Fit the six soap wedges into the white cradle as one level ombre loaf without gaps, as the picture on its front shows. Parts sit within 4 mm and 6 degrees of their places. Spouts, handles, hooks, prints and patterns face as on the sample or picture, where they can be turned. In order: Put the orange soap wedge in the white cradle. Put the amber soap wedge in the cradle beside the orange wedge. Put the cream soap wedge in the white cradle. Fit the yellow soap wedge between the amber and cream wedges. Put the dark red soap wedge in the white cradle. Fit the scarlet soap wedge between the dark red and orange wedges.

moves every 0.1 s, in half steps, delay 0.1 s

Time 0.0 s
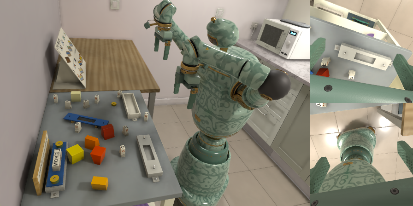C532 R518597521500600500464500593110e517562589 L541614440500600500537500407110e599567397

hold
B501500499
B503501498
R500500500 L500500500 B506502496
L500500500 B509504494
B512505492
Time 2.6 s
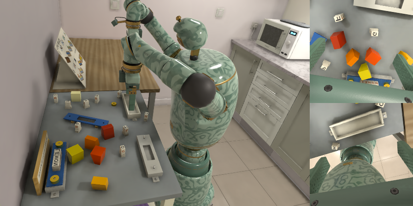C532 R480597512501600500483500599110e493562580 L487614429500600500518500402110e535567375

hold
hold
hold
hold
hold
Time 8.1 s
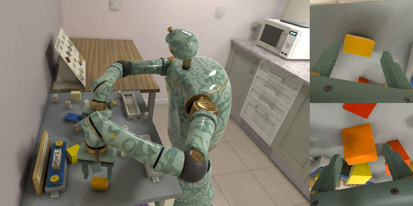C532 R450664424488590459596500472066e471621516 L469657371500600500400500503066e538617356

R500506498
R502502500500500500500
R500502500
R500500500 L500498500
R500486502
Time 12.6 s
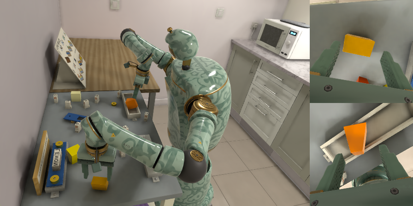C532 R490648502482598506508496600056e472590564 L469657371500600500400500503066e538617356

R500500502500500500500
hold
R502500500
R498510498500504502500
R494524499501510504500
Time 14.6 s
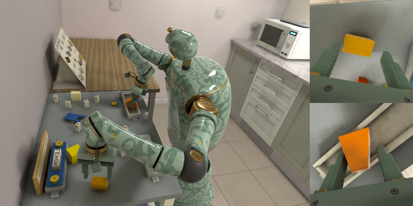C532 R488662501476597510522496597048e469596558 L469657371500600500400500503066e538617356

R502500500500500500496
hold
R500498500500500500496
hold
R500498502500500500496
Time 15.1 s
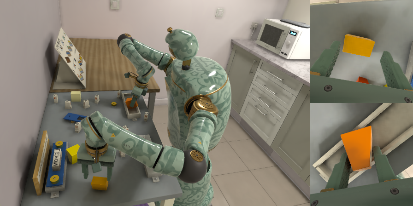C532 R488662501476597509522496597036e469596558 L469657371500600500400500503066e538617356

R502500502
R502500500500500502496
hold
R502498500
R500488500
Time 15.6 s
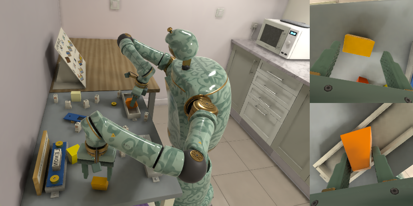C532 R488662501475596510522496597033e469596558 L469657371500600500400500503066e538617356

R498476500
R498468498
R496468499
R498478498
hold
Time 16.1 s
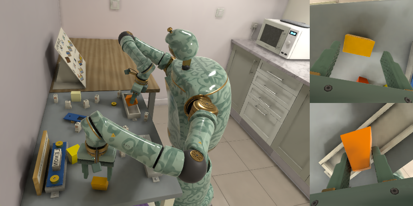C532 R487657501475596510522496597033e470593559 L469657371500600500400500503066e538617356

hold
hold
hold
R502498502499498490500
R503498504497494480500
R501498506495486464500
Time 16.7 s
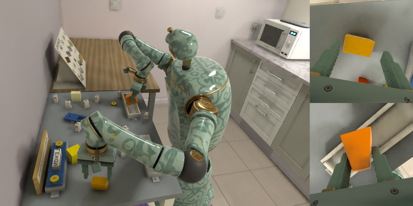C532 R487656501482598508520495598033e470594562 L469657371500600500400500503066e538617356

R503496508493480450500
R503496508494476436500
R503496508497474430500
R501496508503474429500
R501496510507472429500
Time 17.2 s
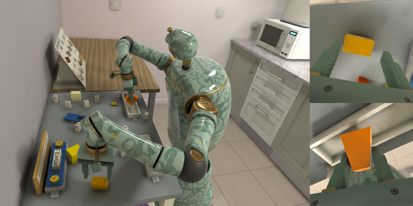C532 R488655503530595506498494600033e469603571 L469657371500600500400500503066e538617356

R503496508509474432500
R503496506510478442500
R503496506509484459500
R501498504506488473500
hold
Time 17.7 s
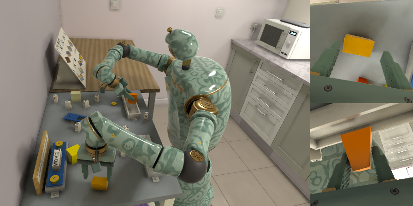C532 R488654504571567522476493597033e466609562 L469657371500600500400500503066e538617356

hold
hold
R502508500500500500500
R502518500502500498500
R502522500
R502520500502500500500
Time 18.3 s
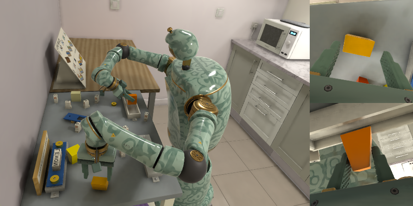C532 R488657504573564525474492596033e465611559 L469657371500600500400500503066e538617356

R502520500
R500520500
R502520500502500502500
R502516500
R502508502
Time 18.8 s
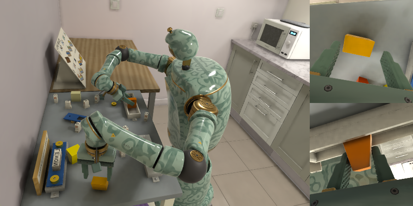C532 R488662504573564526474491596033e465614558 L469657371500600500400500503066e538617356

hold
hold
R500500500500500500500
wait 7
L502500500
L504510501
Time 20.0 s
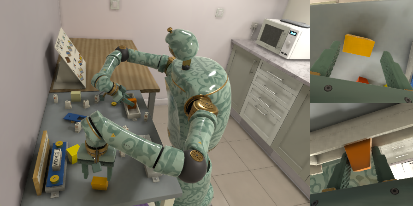C532 R488662504573563526474491596033e465614558 L469657371500600500400500503066e538617356

L505524505
L505536505500502500500
L504542503
L504532501
R502500500500500500527 L502518502500500500479
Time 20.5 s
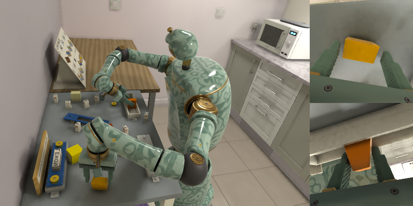C532 R488662504573563526474491596033e465614558 L470665372500600500400500504066e540621355

hold
R502500502
R500498502500500502500
R500496502 L502498500
R500482500 L502484500
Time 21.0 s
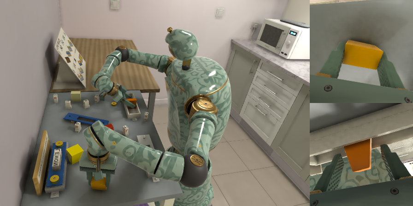C532 R488662504573564526474491596060e465614558 L470666372500600500400500504049e540621355

R502466500498500498500 L502464502
R498448500496502499500 L500436502
R488440502496504501503 L501418504
R468448502495512507500 L504420516
R448466505492522513500 L506436533
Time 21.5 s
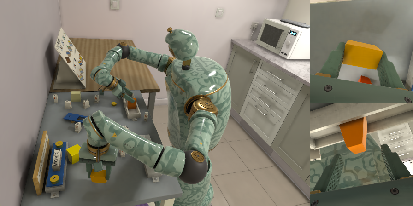C532 R486653504573564523475493597063e466609560 L470655372500600500400500504049e538616356

R424482504491540521500 L508456559500498500500
R406494504492556531500 L511472581500496500500
R392502506497568539500 L514488603500494500500
R380504510503576540503 L516496619502492500500
R373504513511580541500 L517502627502490500500
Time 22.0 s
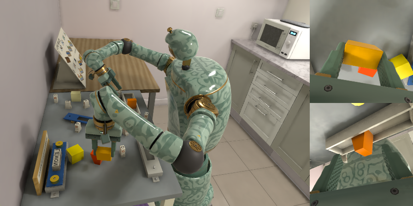C532 R462649505556582488523498597063e469606574 L472645392499600499400499500049e532609359

R369504515517578540500 L515502629502490500500
R369504517525578537500 L517502629502492500500
R372504521531580532500 L517502629502492500500
R378506522534578528500 L515502629502490500500
R388508523533572524500 L515502629502490500500
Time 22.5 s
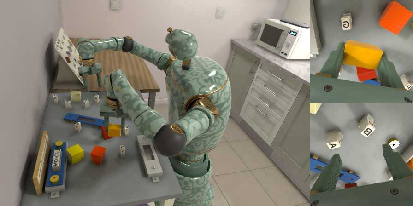C532 R429650510515597482581498558066e469603570 L476645425499600499400499492049e516601370

R406514521529558518500 L517502631502492500500
R426520518524542511500 L517502631502492500500
R453526512515526506500 L517502631502490500500
R474528505 L515502629502490502500
R490520501503502504500 L517500629502492502500
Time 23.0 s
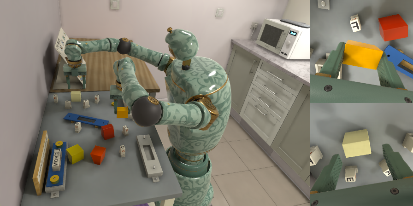C532 R409654514501600499598499522066e467603557 L479646456500600498401500484049e502593389

L517502629504492499500
L517502631504490499500
L515502631502490502500
L515502625502492502500
L515502615
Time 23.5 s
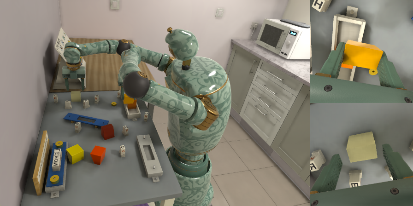C532 R408657514500600500598500521066e466604557 L483647492500600498403499475049e493587425

L511500585504498499500
L507498556
L503498526
hold
hold
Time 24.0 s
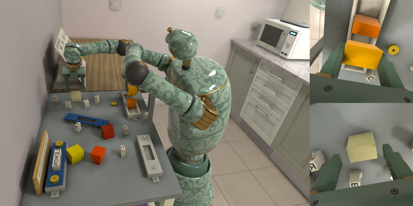C532 R408657514500600500598500521066e466604557 L485647508500600499404500473049e493587437

hold
R502510500500502500500 L497510506
R504524499 L493524511
R504538499500502500500 L493546509
R502542500500504500500 L496560503
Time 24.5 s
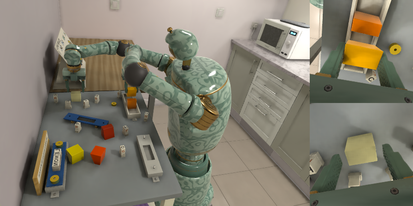C532 R408661514500600500598500520066e466607558 L484653510500600500404500473049e491591439

R502532498 L500556500
R502516498 L502540500e488532502
R502504500 L502528500
L502522500
L502514500
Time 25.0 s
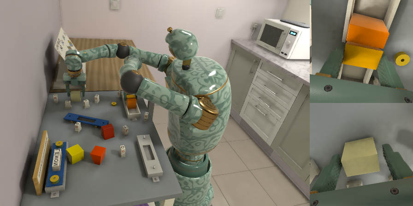C532 R408666514500600500598500519066e465609558 L484663510500600500404500473049e489598439

hold
hold
R500498500500500500479 L502506500498502500511
hold
R502498500 L502502500
R502496500 L502492500
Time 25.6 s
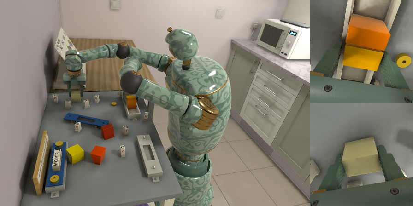C532 R408666514500600500598500519049e465609558 L484664510500600499403500474060e488599439

R502480500 L502478500
R502460500500500500496 L500462498
R502434500 L497446494
R504420501 L494438485500502500500
R512426502500510500500 L485446462502514500500
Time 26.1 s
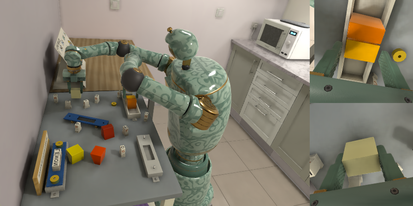C532 R408656514500600500598500519049e466603557 L483655509500600499403500474060e490592437

R525442503500524500500 L473462437502530502500
R537460505500544500500 L463482416502552500500
R550474510500564500500 L455492405504570499503
R562484514500580498500 L452498395504584499500
R570492513500592498500 L448498386504592499500
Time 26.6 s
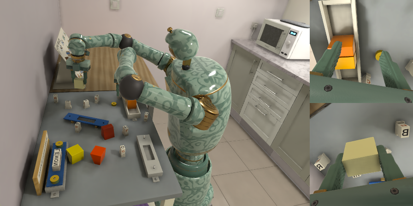C532 R417645516499600500598501481049e470597566 L475648489500600503401500517063e489600415

R575498514500596498500 L448500382504594497500
R573502515500596500500 L450500382502594498500
R575502514498596498500 L448500380502596498500e516558435
R575502514498596498500 L448500382501596496500e517542447
R572502513500596498500 L448502382499594494500e522512455
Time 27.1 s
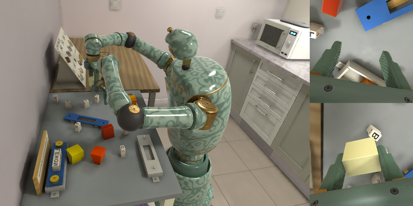C532 R434645519499600500556500417049e473599579 L462648461505600505441499581063e492613397

R572502513500596498500 L450500382499594496500e523488461
R575502514500596498500 L450498380499596496500e522480467
R577504514500596498500 L447498378497594494500e513480480
R575502514500596498500 L448500382495592495500e512482486
R575502514500596498500 L451504388496586497500e511490489
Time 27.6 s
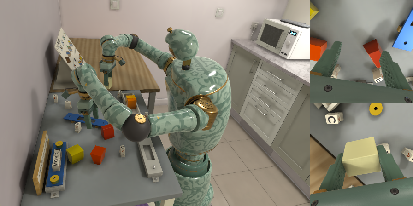C532 R453645523499600500473500404049e477604589 L449649430512599498523499597063e497612388

R574502512500596498500 L459510403498568498500e507500491
R572502513500594498500 L467520418498548498500e505516491
R564502512500578498500 L478528444496528501500
R558502512500562498500 L490530469
R550502510500540498500 L496518488498504500500
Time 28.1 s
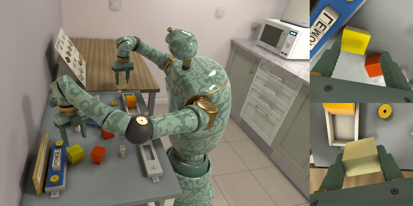C532 R471646526499600500411499455049e480609595 L440653406512599490570499571063e499614385

R541502507500520498500
R525500505 L502500500
hold
hold
hold
